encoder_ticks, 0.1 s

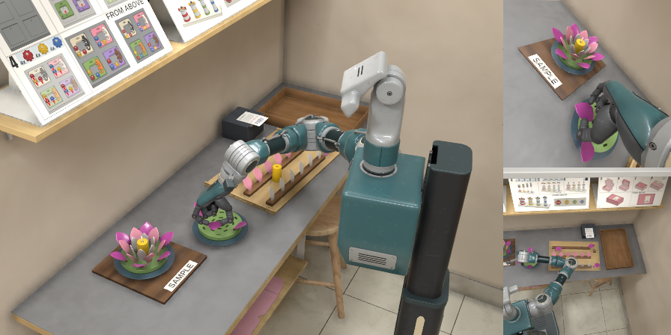R joints 61 48 -65 123 54 -84 62, 472 -72 75, -18 9 -98, 97 15 -17, 20, tips 17 22 107, 17 69 108, 6 45 63, -10 43 56, -22 41 51. Torso joints 647. Base. Camera -10 1113 1125, 25 -79 -56, -95 -30 0
2744,2589,1309,3446,2664,1091,2756,20,17,22,107,17,69,108,6,45,63,-10,43,56,-22,41,51,647,0,0,2048

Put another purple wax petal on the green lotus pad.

2714,2576,1292,3436,2623,1110,2771,5,17,28,105,18,63,106,6,45,63,-10,44,56,-21,41,51,648,0,0,2048
